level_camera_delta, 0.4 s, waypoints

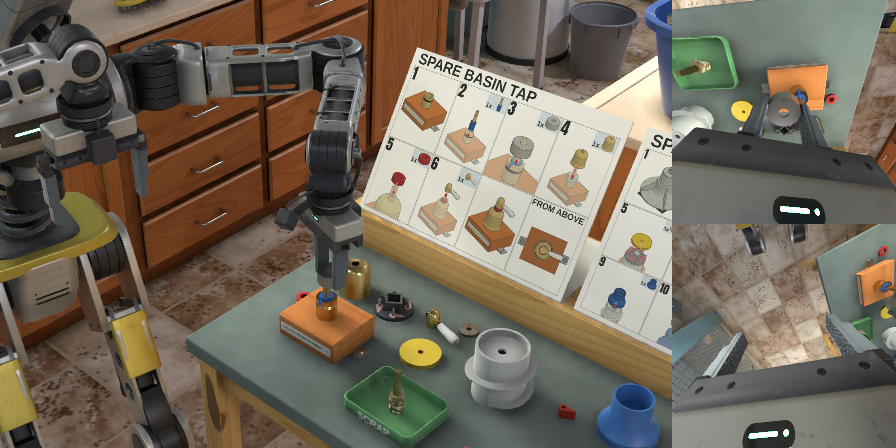R -314 711 1146, 0 100 0, 82 0 57, 110. L -9 905 1250, 0 100 0, -50 0 87, 41. Base. Camera 1052, 0 55 84, 100 0 0

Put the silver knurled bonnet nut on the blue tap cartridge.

R500500500 L494495529501439501460
